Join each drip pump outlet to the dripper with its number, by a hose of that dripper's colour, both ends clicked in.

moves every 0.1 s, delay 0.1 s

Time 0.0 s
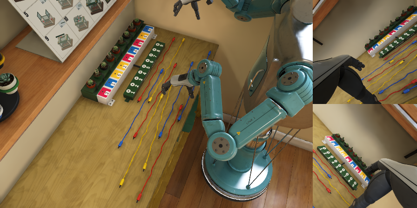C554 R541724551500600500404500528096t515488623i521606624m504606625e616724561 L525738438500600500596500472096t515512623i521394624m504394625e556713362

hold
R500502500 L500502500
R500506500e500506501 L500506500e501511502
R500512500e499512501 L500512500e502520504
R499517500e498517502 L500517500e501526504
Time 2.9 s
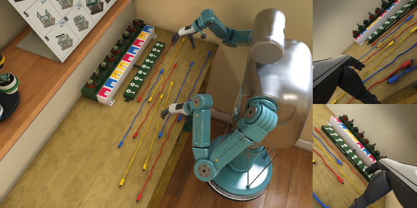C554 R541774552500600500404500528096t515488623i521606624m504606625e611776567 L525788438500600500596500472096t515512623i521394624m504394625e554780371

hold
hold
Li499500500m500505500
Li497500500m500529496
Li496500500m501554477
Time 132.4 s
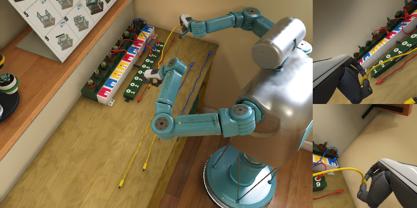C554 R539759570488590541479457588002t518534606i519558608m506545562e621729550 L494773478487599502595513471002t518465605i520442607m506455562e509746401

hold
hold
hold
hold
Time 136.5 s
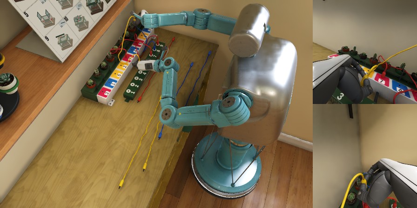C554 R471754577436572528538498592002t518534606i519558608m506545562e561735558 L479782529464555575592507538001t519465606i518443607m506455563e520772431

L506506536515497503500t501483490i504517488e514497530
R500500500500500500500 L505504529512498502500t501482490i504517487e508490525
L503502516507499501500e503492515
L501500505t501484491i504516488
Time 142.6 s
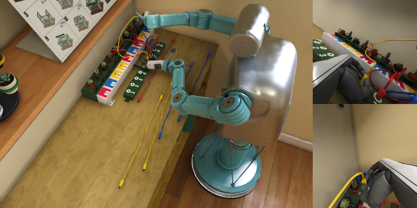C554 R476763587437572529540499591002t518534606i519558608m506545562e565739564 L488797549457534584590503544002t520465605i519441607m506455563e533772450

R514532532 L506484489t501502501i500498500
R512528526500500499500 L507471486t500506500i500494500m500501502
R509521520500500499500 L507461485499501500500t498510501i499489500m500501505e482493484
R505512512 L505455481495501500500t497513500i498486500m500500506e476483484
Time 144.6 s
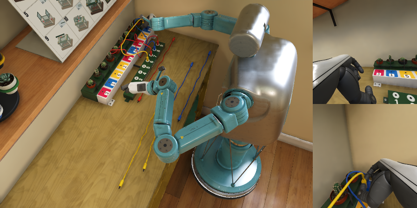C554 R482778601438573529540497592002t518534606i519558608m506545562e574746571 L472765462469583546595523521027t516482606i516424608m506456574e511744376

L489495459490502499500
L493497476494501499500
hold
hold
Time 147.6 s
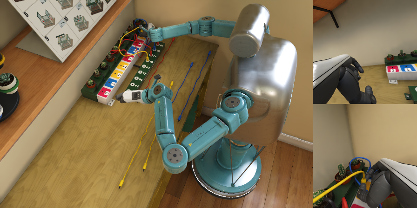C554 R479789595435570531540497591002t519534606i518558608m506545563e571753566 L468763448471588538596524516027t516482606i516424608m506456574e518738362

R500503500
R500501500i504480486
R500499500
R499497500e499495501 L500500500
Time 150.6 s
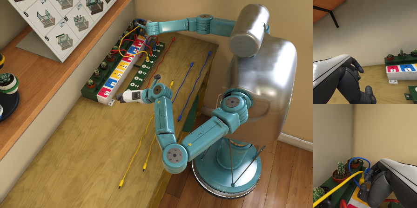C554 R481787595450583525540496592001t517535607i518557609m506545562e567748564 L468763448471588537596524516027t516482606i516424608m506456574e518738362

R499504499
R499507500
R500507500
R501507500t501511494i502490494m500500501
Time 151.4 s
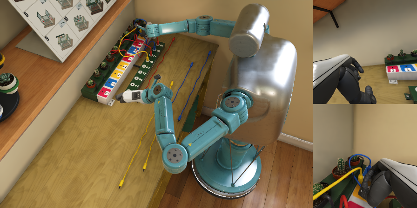C554 R481790594450583525540496592000t518540605i521551606m506545563e567749563 L468763448471588537596524516027t516482606i516424608m506456574e518738362

Rt500503501i499497500
Rt500505500
hold
Rt500505499
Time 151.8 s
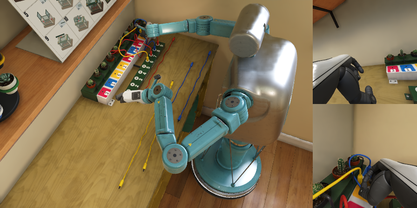C554 R481790594450583525540496592000t517540607i520551608m506543574e567749563 L468763448471588537596524516027t516482606i516424608m506456574e518738362

R500499500t500506499
hold
Rt501503498i500497498
Rt502511492i502489493m500500498
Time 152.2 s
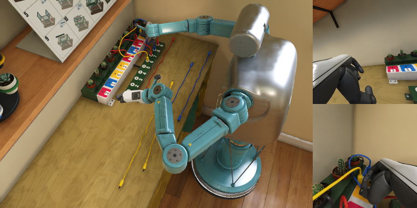C554 R481790594450583525540496592000t517542608i519552609m506543574e567749563 L468763448471588537596524516027t516482606i516424608m506456574e518738362

Rt504518486i504483487m500500497
Rt504521484i505480484m500500497
Rm500500497
Rm500500497
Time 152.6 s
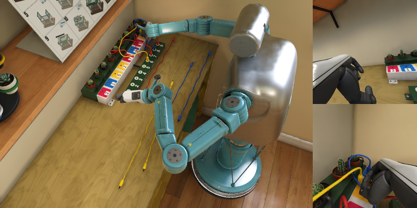C554 R481790594450583525540496592000t517542607i519551608m507543571e567749563 L468763448471588537596524516027t516482606i516424608m506456574e518738362

Rm500500497
Rm500500497
Rm500500497
Rm500500497
Rm500500497
Rm500500497
Rm500501498
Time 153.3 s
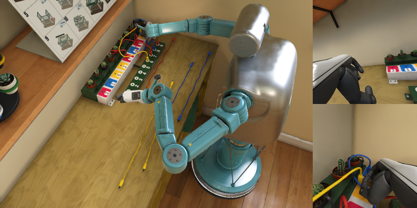C554 R481790594450583525540496592000t517542607i519551608m507544565e567749563 L468763448471588537596524516027t516482606i516424608m506456574e518738362

Rm500501498
hold
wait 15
R500499500502500506500t504520485i504482485
R501498500504500512500t503512491i503490491m500500502
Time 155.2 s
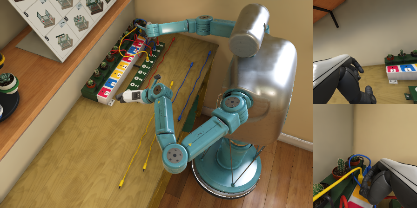C554 R481790594450583525540496592000t517542607i519551608m507545563e567749563 L468763448471588537596524516027t516482606i516424608m506456574e518738362

R502498501504500515500t501498498i500504497m500499506
R502498501504500515500t500487499i498514499m499499511
R501498501504500515500t500486501i498514501
R500498501504500514500t500488501
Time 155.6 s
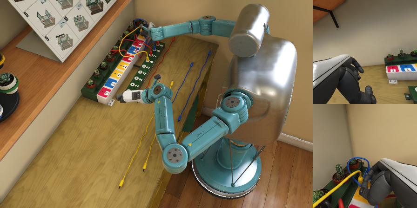C554 R481788595435569530540499591000t518540605i519556606m507543568e573753567 L468763448471588538596524516027t516482606i516424608m506456574e518738362

R496499502503500509500m500500502
R492499504i500501500
R490500504
R491500503
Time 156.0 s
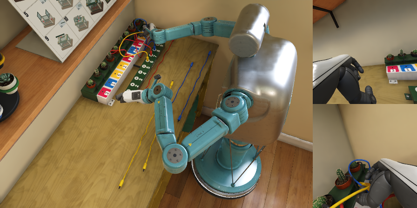C554 R479788596426559533541500591011t517528606i517566608m506543574e575755568 L468763448471588537596524516027t516482606i516424608m506456574e518738362

R495500502
hold
hold
R500504500503506504500
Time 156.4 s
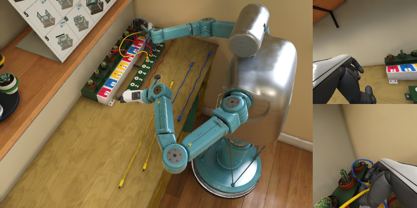C554 R476788597426559533541500591012t518528606i517566608m506543574e573755566 L468763448471588537596524516027t516482606i516424608m506456574e518738362

R500507501505512509500
R499509500506515511500e485513471
R500509501506515511500e484513466
R501507500504509507500e489508476
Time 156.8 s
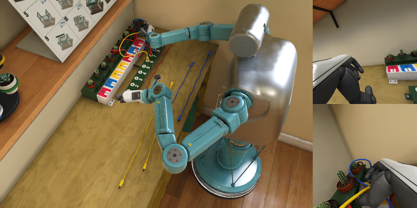C554 R476789598426549547553500585012t518528606i517566608m506543574e569758559 L468763448471588537596524516027t516482606i516424608m506456574e518738362

R500502500502503502500e496502491
R500500500
hold
hold
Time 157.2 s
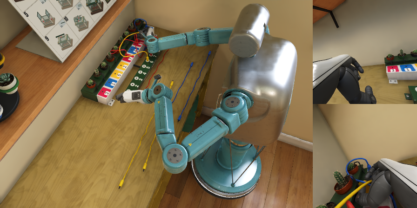C554 R476791598428543554560500580012t518528606i517566608m506543574e566760553 L468763448471588537596524516027t516482606i516424608m506456574e518738362

hold
R498501502498501498500t500505500i501495500
R497503502497502496500
Ri500495500
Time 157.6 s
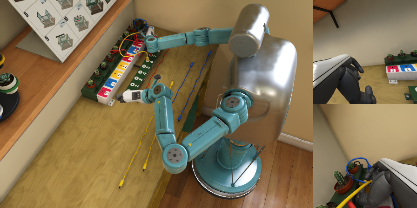C554 R476791599429545554561500579009t518530606i518564608m506543574e565760552 L468763448471588537596524516027t516482606i516424608m506456574e518738362

Ri500495500
R500500501t500501500i500495500
Rt500502500i501495500
Rt500502499i501496498
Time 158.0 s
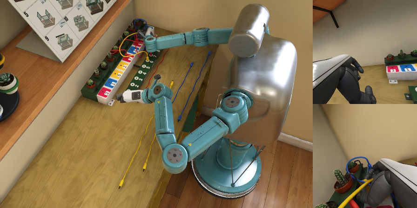C554 R476792599430547554561500579003t518533607i518559608m506543574e564758551 L468763448471588537596524516027t516482606i516424608m506456574e518738362

R500499499499500499500t501511494i502488493m500500498
R503497498499499498500t502518490i503483489m500500497
R506495497498497497500t502513493i503487492m500500497
R506495497496494492500t501509496i502490495m500500497
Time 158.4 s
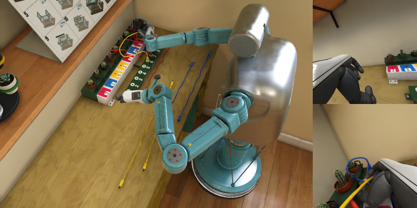C554 R476791598430549553560500580001t518534606i518557608m506543572e564759552 L468763448471588538596524516027t516482606i516424608m506456574e518738362

R505495498495492488500m500500497
R504495498494490487500m500500497
R504495498493489487500m500500497
R504495498493489486500
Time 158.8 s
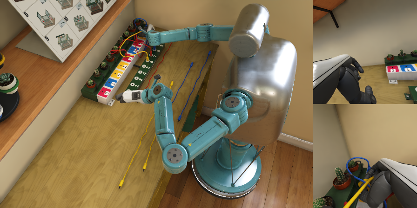C554 R479789596434564539549497587001t518535606i518558609m506543568e569758559 L468763448471588538596524516027t516482606i516424608m506456574e518738362

R504494498494490486500i502489494m500500497
R503494499494490486500
R503494499493490486500
R503494500493490487500m500501498
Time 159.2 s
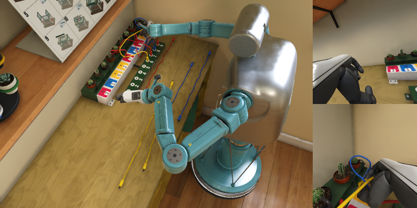C554 R481788595444580523535497594001t518534606i518557609m506543565e571755564 L468763448471588537596524516027t516482606i516424608m506456574e518738362

R503494500494490488500e499486506
R502497499496494492500
R501498500499498497500
hold
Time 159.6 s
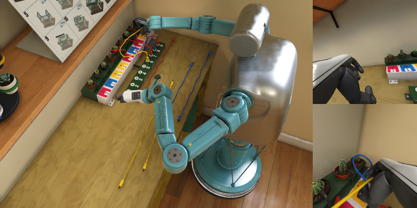C554 R482786594454588511524500597001t518534606i518557609m506544563e571750566 L468763448471588537596524516027t516482606i516424608m506456574e518738362

hold
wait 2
R499501501500495495500
R498501501499490489500
R498501501499487487500
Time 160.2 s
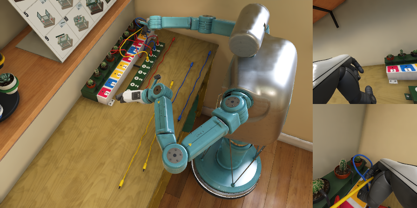C554 R482786595457590510521499598001t518534606i518557609m506544563e571750566 L468763448471588537596524516027t516482606i516424608m506456574e518738362

R498501500500487487500
R497501501500487487500
R497501501499487487500
R498500501499487488500
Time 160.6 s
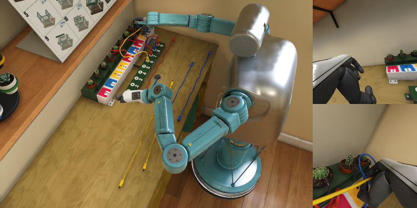C554 R482787595474597502502498600001t518534606i518557609m506544563e567745564 L468763448471588537596524516027t516482606i516424608m506456574e518738362

R499501501500489489500
R499500500500493493500
R499500500
hold
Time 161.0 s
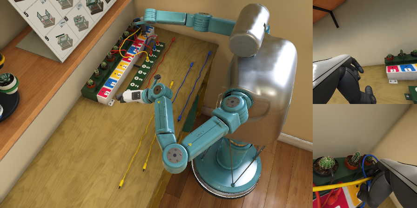C554 R482788595489599498486500599001t518534606i518557609m506544563e564742560 L468763448471588537596524516027t516482606i516424608m506456574e518738362

hold
hold
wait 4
R499502500501500498500
R498504500502500496500
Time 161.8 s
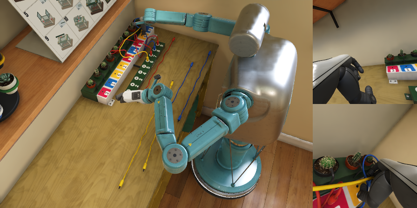C554 R482788595489599498486500599001t518534606i518557609m506544563e563741560 L468763448471588537596524516027t516482606i516424608m506456574e518738362

R498504499502500495500
R499503499502500496500
R499504500
R500505500501500499500
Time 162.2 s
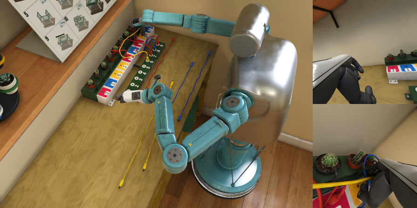C554 R481789595495600501486498599001t518534606i518557609m506544563e559739554 L468763448471588537596524516027t516482606i516424608m506456574e518738362

Rt501512495i502488493m500501499
Rt502514493i503486491
Rt502516492i504484490
Rt502517490i504482488
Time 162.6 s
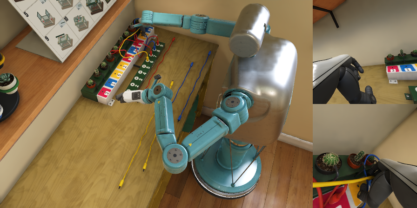C554 R481789595496600502486497599002t517534606i518557609m506545563e558739553 L468763448471588538596524516027t516482606i516424608m506456574e518738362

R500504500t503520488i505480486
R500507500
R500510500
R500512500
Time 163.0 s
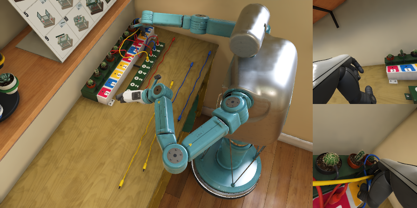C554 R481789595496600502486497599002t518535605i518557609m506545562e558739553 L468763448471588538596524516027t516482606i516424608m506456574e518738362

R500513500
R500513500
R500514500
R500513499
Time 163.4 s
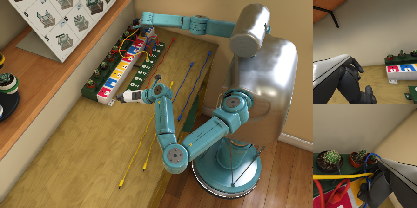C554 R481791595496600502486497599002t517535606i518557608m506545562e558739551 L468763448471588538596524516027t516482606i516424608m506456574e518738362

hold
R500507500
R500505500
R500504500
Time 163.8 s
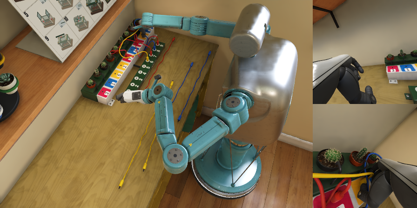C554 R481792595496600502486497599001t517535606i518557608m506545562e558740551 L468763448471588538596524516027t516482606i516424608m506456574e518738362

hold
hold
R500503500t503517491i504483489m500500501
R500502500t501505496i501496495m500499505
R500501500t500490500i499511499m500498510
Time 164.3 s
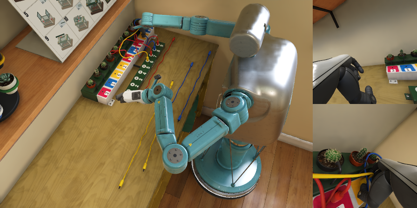C554 R481792595496600502486497599001t517535606i518557608m506545563e558740552 L468763448471588538596524516027t516482606i516424608m506456574e518738362

Rt499487501i498517499m500500507
Rt499484501i498519501m500500503
R500499500t499491501i499510501m500500504
R500491499t500496500i500503500
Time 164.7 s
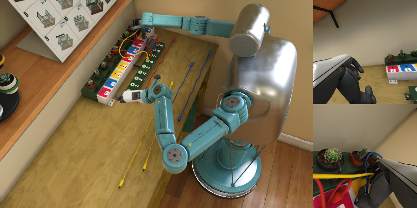C554 R481792595496600502486498599023t517521606i517574607m506544571e558740552 L468763448471588537596524516027t516482606i516424608m506456574e518738362

R499484499499500501500i500499500
R500484500499501507500
R501487499498503514500
R504489500497504518500e529515538
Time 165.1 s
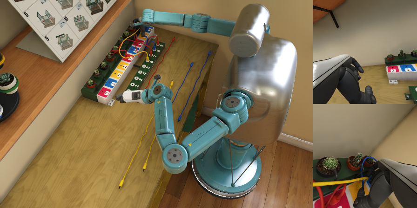C554 R481787594489599501487497599025t517519606i517574607m506544574e561740557 L468763448471588538596524516027t516482606i516424608m506456574e518738362

R506489500497504519500
R509493500497503519500
R511495500497503519500
R512495500497504519500
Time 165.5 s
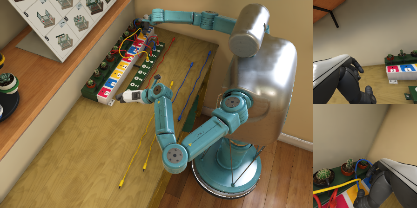C554 R483782594462592499494498600025t517519606i517574607m506544574e574747571 L468763448471588538596524516027t516482606i516424608m506456574e518738362

R512496500497504518500
R508497500498502512500
hold
hold
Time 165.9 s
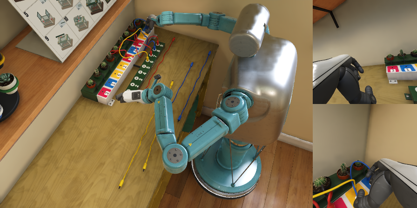C554 R486780594443582499498500600025t517519606i517574607m506544574e586753578 L468763448471588538596524516027t516482606i516424608m506456574e518738362

hold
R495504499501505503500t500502500i500498500
R490508498501510507500t500507500i500495500
R488510497501512508500t501510500
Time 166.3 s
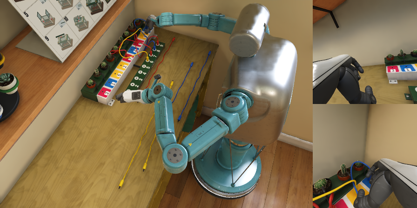C554 R485781594440580502503500600024t517520606i517573607m506544574e585754577 L468763448471588537596524516027t516482606i516424608m506456574e518738362

R489509498501512508500i501495500
R490510499501512508500t500501500i500495501
R492510500501510507500t500499500
R495506500501506504500t500499500i500497500
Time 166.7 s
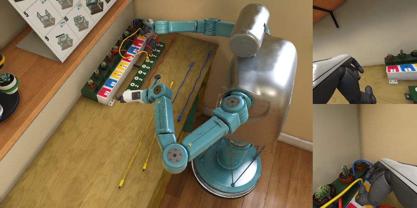C554 R480785594433572514520500598013t517528607i517567608m506544574e580758571 L468763448471588537596524516027t516482606i516424608m506456574e518738362

Rt500502500
Rt500502499i501495498m500500499
Rt500501500i500499500m499500500
Rt500502500i500498500m499500500
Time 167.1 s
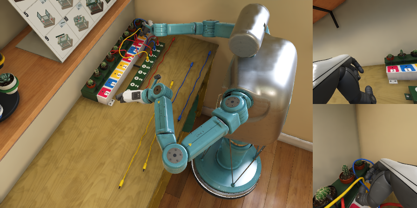C554 R479786594431571517524500597010t517529606i518563607m506544574e578759569 L468763448471588537596524516027t516482606i516424608m506456574e518738362

Rt500504500i500496501m500500501
hold
R500500501t500504500i500495500
Rt500503500i501494500
Ri501495500
